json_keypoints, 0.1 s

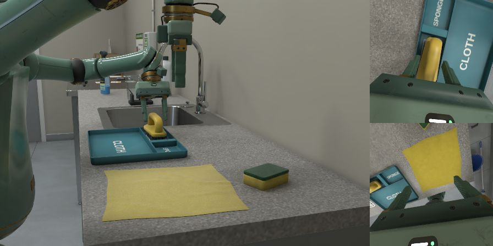R 486 -148 1155, -1 0 -100, -19 -98 0, 108. L 517 260 989, 0 -40 -92, -100 0 0, 56. Base. Camera 279 -926 1231, 27 94 -21, 96 -28 0
{"right": {"points": [487.3, -148.1, 1275.3, 497.8, -85.0, 1155.3, 474.0, -210.5, 1155.3]}, "left": {"points": [516.4, 308.2, 1098.8, 478.7, 260.1, 988.8, 554.3, 260.4, 988.7]}, "base": [0.0, 0.0, 0.000]}

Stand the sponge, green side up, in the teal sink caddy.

{"right": {"points": [504.7, -153.2, 1259.6, 529.6, -95.2, 1139.6, 474.6, -208.9, 1139.7]}, "left": {"points": [512.1, 308.4, 1118.6, 474.4, 260.8, 1008.4, 550.0, 261.2, 1008.4]}, "base": [0.2, 0.0, 0.000]}
